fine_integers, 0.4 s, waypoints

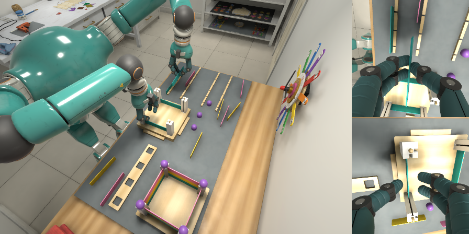R 453 14 126, -1 16 -99, -10 98 16, 22, tips 0 -20 146, 12 19 147, -12 19 147. L 447 251 150, -7 0 -100, 99 15 -7, 0, tips 0 7 145, 12 -7 147, -12 -7 146. Camera 774 -295 651, -34 51 -79, 85 52 -3
45307,1434,12552,1597,-31238,-2594,2190,0,-2000,14588,1152,1894,14653,-1152,1907,14651,44730,25110,14996,-20101,-23452,770,0,0,651,14508,1152,-677,14656,-1151,-746,14619

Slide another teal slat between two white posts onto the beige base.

44607,-2636,15667,5264,-30654,-2284,2242,0,-2019,14586,1151,1961,14649,-1152,1974,14647,41942,16067,16631,-20679,-22959,837,0,0,-827,13760,1151,606,14069,-1152,408,14059
